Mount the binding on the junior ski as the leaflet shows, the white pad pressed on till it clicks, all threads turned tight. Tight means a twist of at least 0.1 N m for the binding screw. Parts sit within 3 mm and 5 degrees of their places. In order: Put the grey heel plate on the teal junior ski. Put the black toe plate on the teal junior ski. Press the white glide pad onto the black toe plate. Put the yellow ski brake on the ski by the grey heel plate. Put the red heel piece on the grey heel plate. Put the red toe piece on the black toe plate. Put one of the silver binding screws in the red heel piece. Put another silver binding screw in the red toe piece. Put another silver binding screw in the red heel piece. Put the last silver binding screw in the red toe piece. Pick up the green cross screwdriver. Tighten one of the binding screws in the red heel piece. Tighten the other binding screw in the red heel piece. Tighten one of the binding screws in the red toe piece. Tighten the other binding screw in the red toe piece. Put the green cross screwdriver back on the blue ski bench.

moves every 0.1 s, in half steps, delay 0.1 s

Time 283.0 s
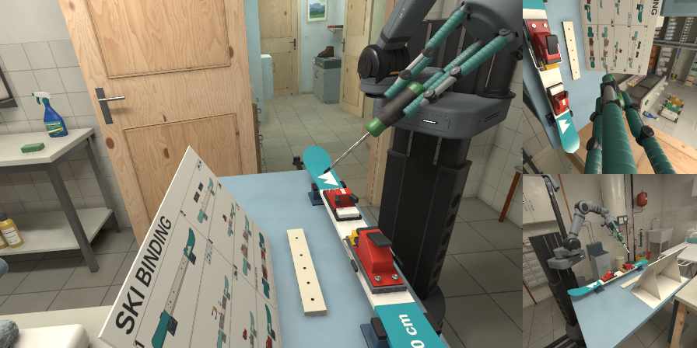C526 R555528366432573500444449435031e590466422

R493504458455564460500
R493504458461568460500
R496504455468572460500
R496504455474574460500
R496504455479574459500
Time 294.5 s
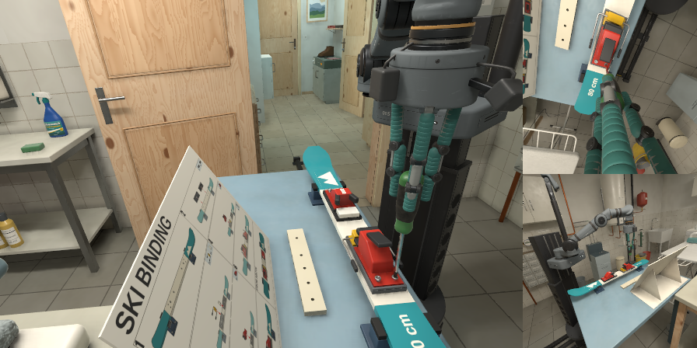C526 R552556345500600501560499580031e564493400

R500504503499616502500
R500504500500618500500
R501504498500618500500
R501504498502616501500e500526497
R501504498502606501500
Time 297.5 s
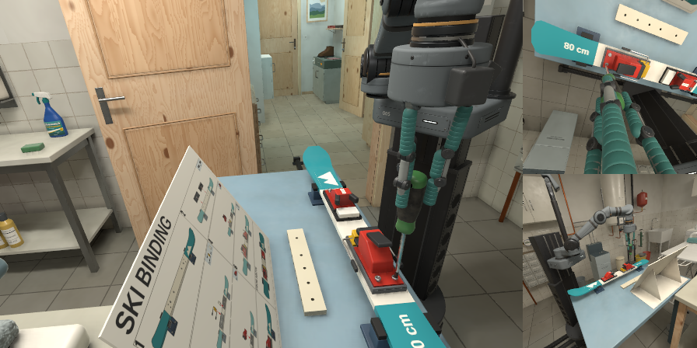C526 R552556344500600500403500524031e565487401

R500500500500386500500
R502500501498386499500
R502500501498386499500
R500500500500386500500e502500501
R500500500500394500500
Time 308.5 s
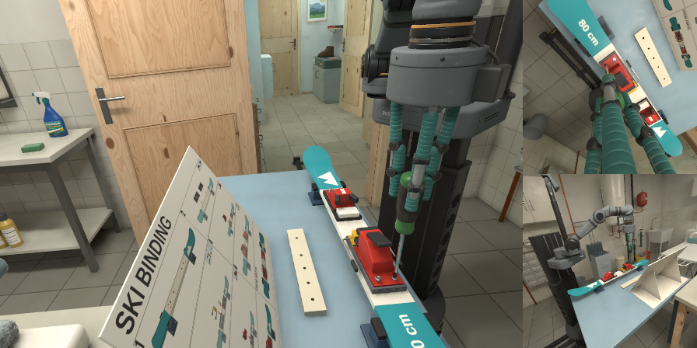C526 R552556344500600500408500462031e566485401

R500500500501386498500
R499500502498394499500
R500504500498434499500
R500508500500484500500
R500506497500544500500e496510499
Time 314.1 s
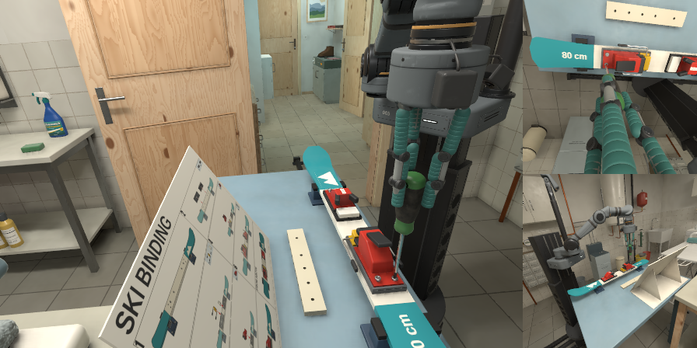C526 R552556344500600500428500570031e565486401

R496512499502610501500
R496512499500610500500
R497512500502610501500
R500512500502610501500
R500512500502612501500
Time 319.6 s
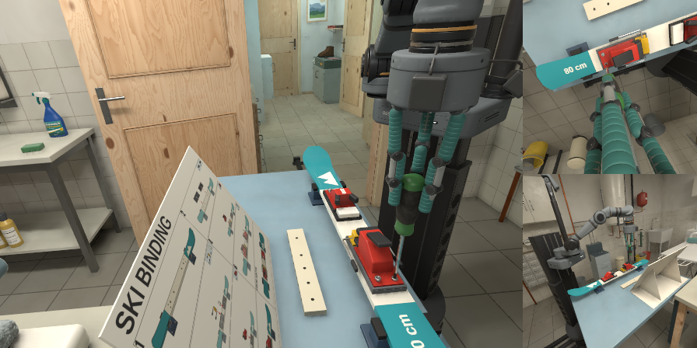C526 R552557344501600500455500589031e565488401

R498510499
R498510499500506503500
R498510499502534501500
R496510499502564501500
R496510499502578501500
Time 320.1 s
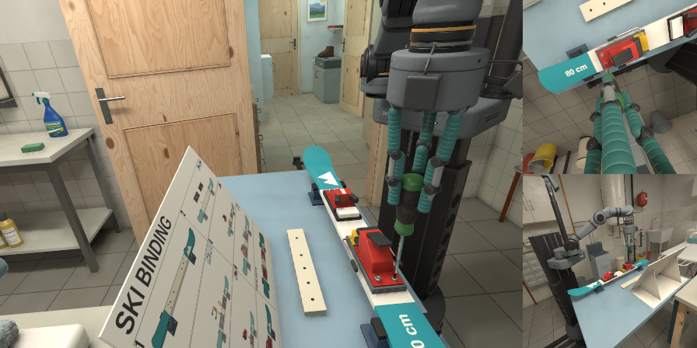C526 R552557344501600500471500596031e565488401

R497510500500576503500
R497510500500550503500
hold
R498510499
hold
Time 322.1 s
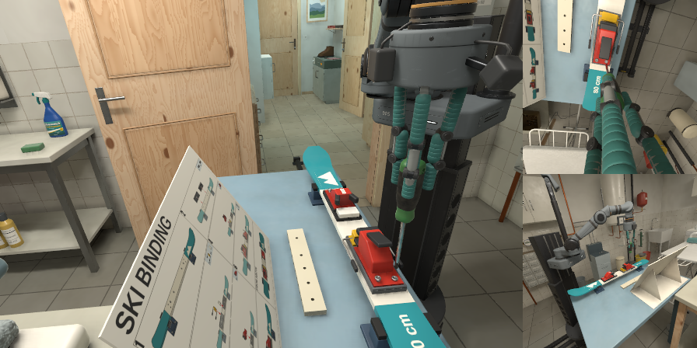C526 R551547345501600500543500590031e566484400

R494448498502410501500
R496468499502408501500
R496486499500408500500
R494496501500408500500
R494500501501408498500
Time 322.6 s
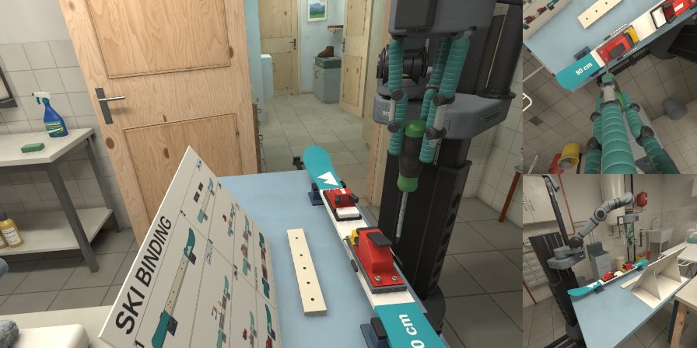C526 R550537344500600500461500592031e568481397

R494500501500408500500
R496502499500408500500
R494500501500408500500
R494500501500408500500
R494500501501408498500
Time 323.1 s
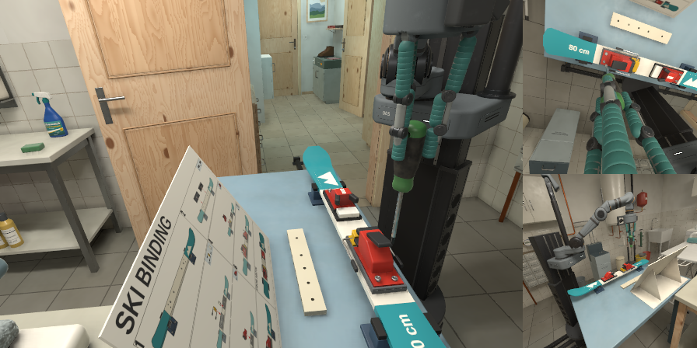C526 R548537344500600500408500539031e568481396

R494500501501408498500
R496500499500408500500
R494504501500408500500
R494506501500408500500
R494518501498408499500
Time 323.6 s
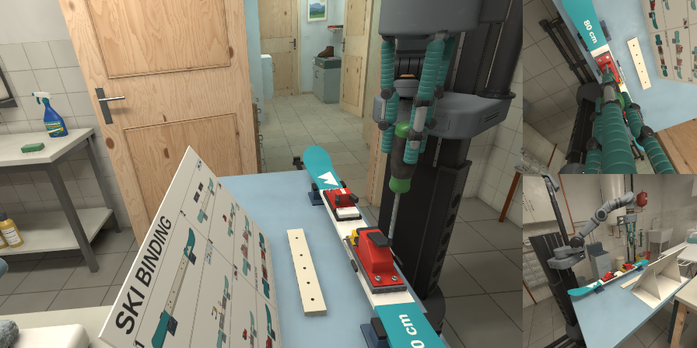C526 R547537344500600501415500447031e568482395

R494530501498408499500
R494542501500410500500
R494550501500414500500e487506513
R496548499498430499500
R496540499498448499500
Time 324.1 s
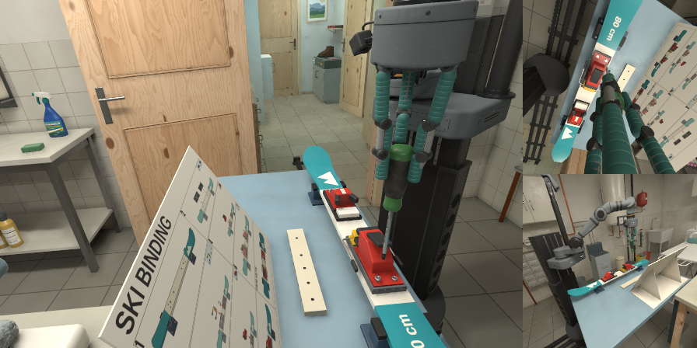C526 R545548344500600501482501402031e565483398

R499522502498472499500
hold
R500498500
hold
hold
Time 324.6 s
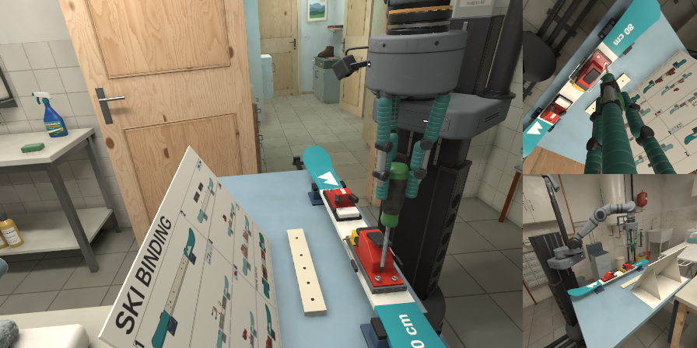C526 R545552344500600500499500400031e565483399

R499508502
R496514505
R496512505
hold
hold
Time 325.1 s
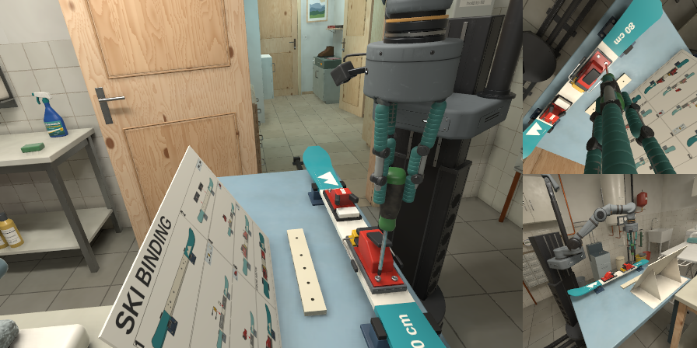C526 R544554345501600500499500400031e564483400

hold
hold
R500504500500498500500
R500510500
R502512501
hold
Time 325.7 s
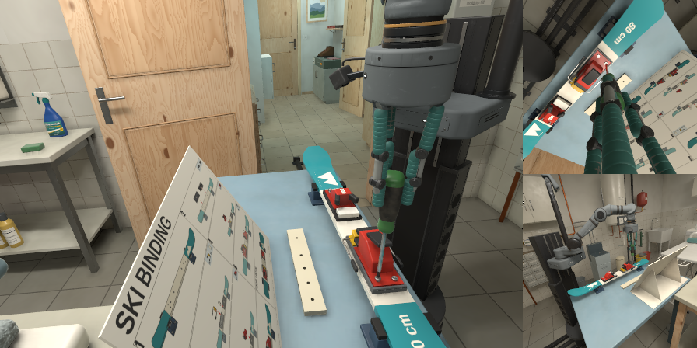C526 R544556345501600500500500400031e564483400

hold
hold
R501504498500546500500
R501504498500590500500
R501504498500606500500
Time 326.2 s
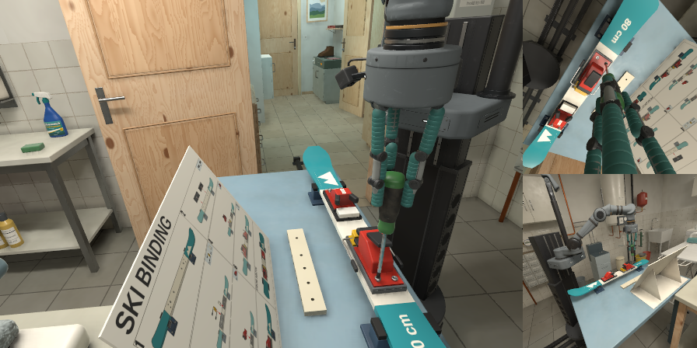C526 R545556345500600500477500403031e564483400

R501504498501608498500
R501504498501608498500
R503506497500608500500
R503504497500608500500
R503504497500608500500e497506497
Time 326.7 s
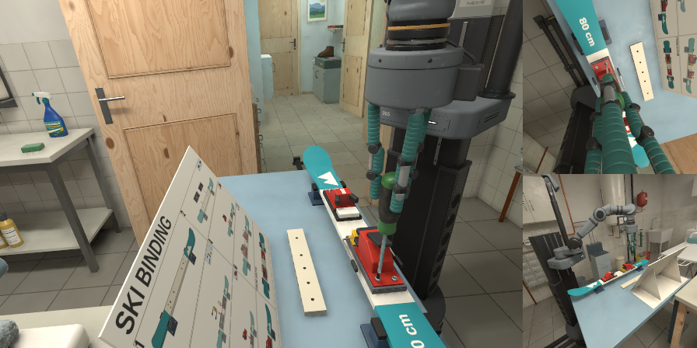C526 R545556345500600500406500466031e565482400

R500504497501608498500
R500504497500608500500
R500504497500608500500
R500504497500608500500
R500504497500608500500
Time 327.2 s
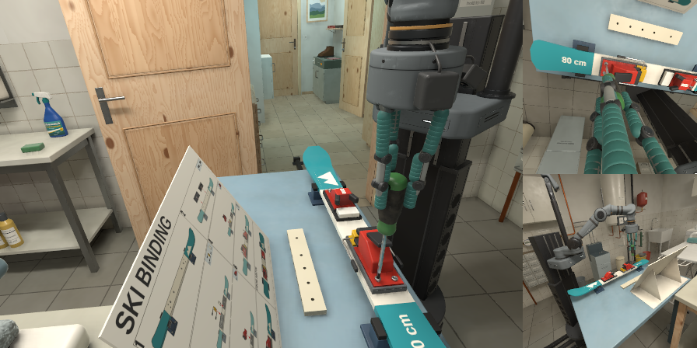C526 R545556344500600501428500569031e565483399

R500504497500608500500
R500504497500608500500
R500504497500608500500
R498504499500608500500
R498504499500608500500e495504503
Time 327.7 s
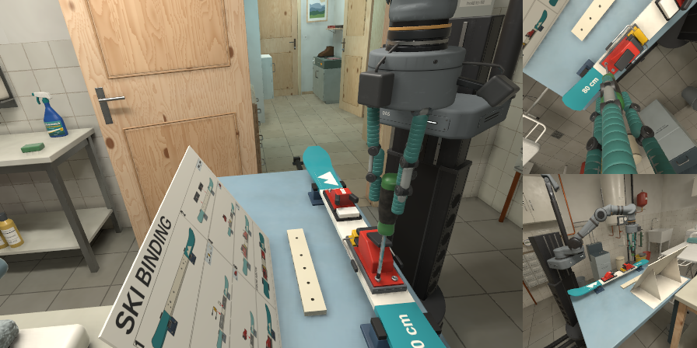C526 R545556344500600501510499599031e565483398

R498504499500608500500
R498504499500608500500
R498502499500608500500
R500502500500608500500
R500502500500608500500
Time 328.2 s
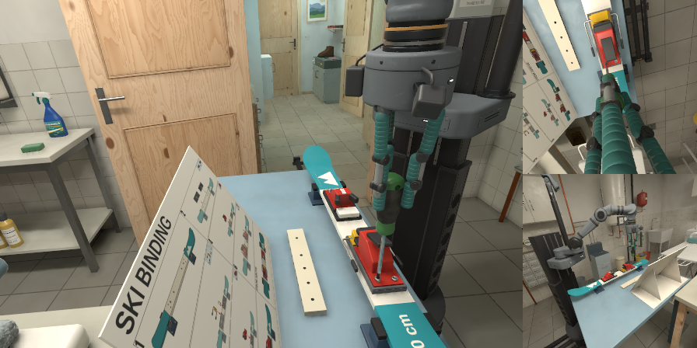C526 R544556344500600501594499535031e565483398

R499502502500608500500
R500502500500608500500
R500502500502600501500
R501502498502562501500
R500502500500522500500
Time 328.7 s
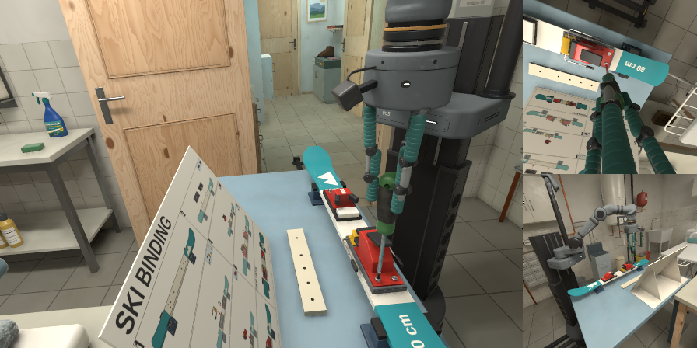C526 R544556344500600501588500453031e566481398

hold
hold
R498498499500500500500
R500496497500492500500
R500494497500452500500
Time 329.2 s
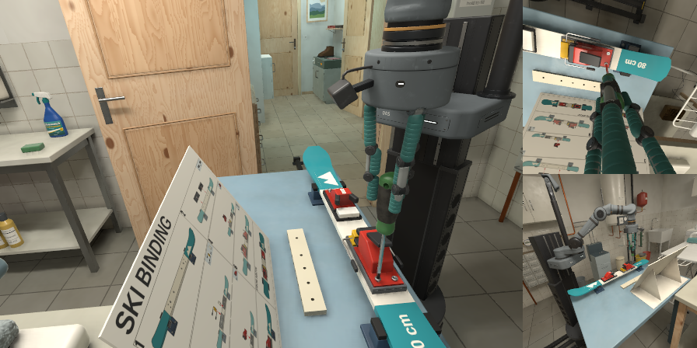C526 R544556344500600501587500450031e566481399

R500496497498410499500
R500498497498390499500
R501500498498386499500
R501500498498386499500
R501500498498388499500
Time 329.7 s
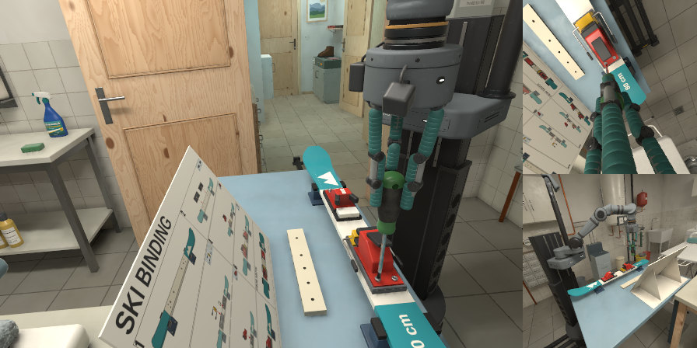C526 R544556344501600500590499544031e565482398

R501498498498388499500
R501500498498386499500
R503500500498386499500
R503500500500386500500
R503500500500386500500
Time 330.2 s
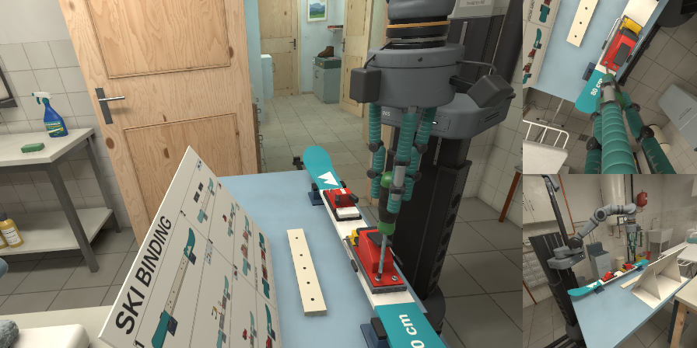C526 R545556343500600500515500599031e565482398

R502500501498386499500
R503500503498386499500e493504505
R503500503500386497500
R500500503500386497500
R499500502498386499500
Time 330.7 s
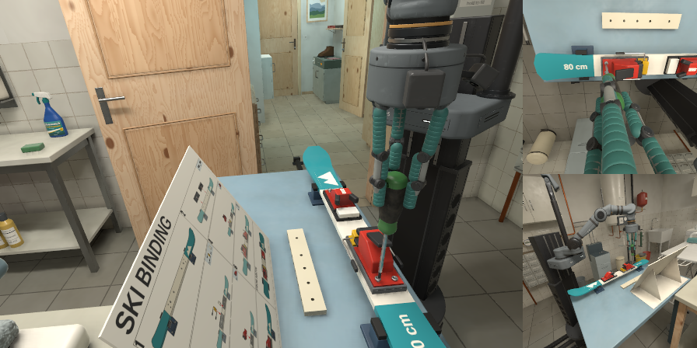C526 R545556344501600500415500552031e565483399

R502500501500386500500
R500500503500386500500
R499500502500386500500
R497500503501386498500
R497500503501386498500
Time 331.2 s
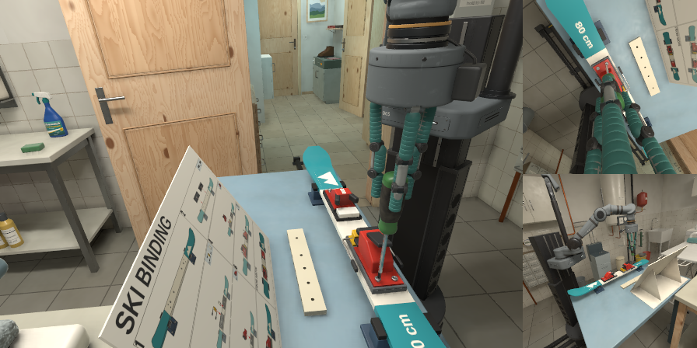C526 R545556344500600500409500459031e565482400

R499500502498394499500
R500504500498434499500
R499506502500484500500
R503506500500542500500
R503504500500590500500
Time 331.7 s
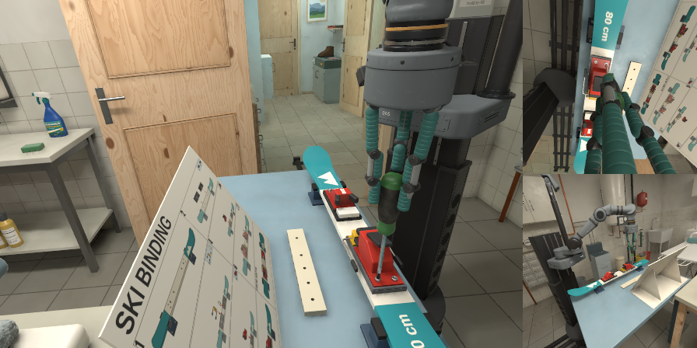C526 R545556345500600500444500417031e564483400

R503504497502612501500
R503504497501616498500e497508497
R501504498500616500500
R501504498500616500500
R500504497500616500500
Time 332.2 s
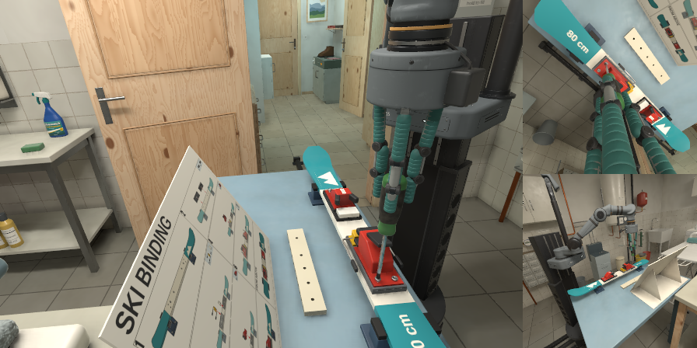C526 R545556344500600500400500505031e565483400

R501504496500616500500
R500504497500616500500
R500504497500614500500
R498504496500616500500
R500504497500616500500e494506501
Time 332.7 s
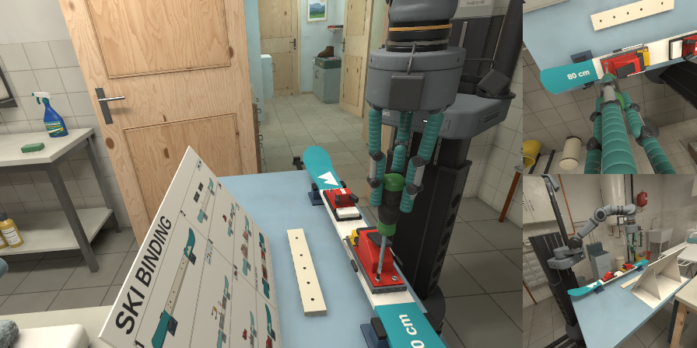C526 R545556344500600501456499590031e565483399

R500504497500616500500
R498504499500616500500
R498504499500616500500
R498504499500616500500
R498504499500616500500
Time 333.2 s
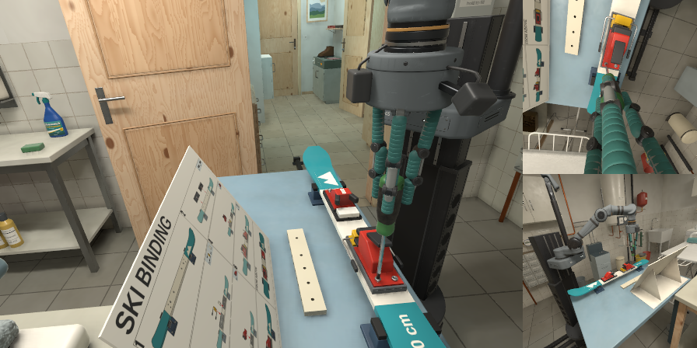C526 R544556344500600501567499574031e565483398

R498504499500616500500
R500504500500614500500
R500504500500614503500
R500504500502616501500
R500504500500608500500
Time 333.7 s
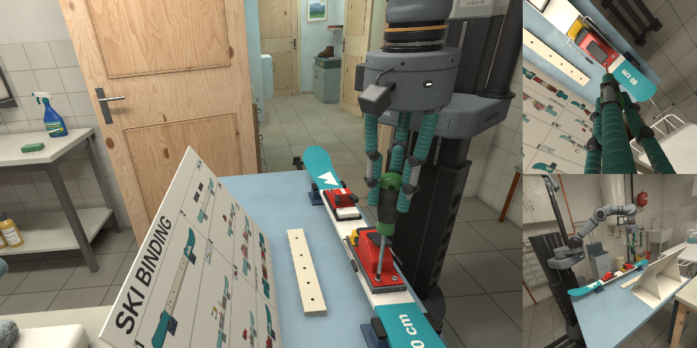C526 R544557344500600501597500478031e565482398

R500504500500568500500
R500504500500526500500
hold
hold
R498500499
R498496499500492500500
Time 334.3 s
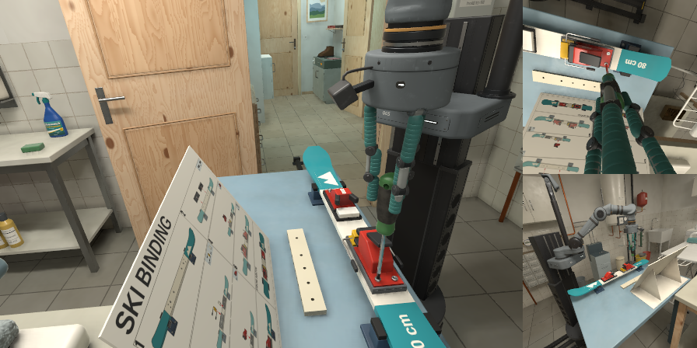C526 R544557344500600501586500449031e566481398

R500494497500452500500
R500496497498410499500
R501498498498390499500
R501500498498386499500
R500500497498386499500
